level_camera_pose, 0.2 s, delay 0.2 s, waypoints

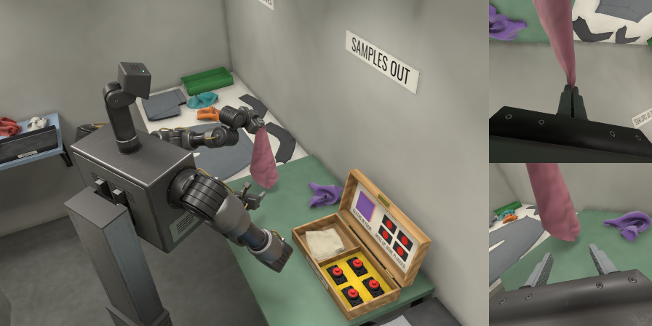R -77 1238 1385, 36 37 86, 92 0 -39, 70. L -28 994 1545, 50 58 65, -51 -41 76, 2. Base. Camera 1376, -6 61 79, 100 9 0
R481809596536537586592500461070 L493749636550558565449459576002 B500500500

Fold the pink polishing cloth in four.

L493748636550557565450458576000
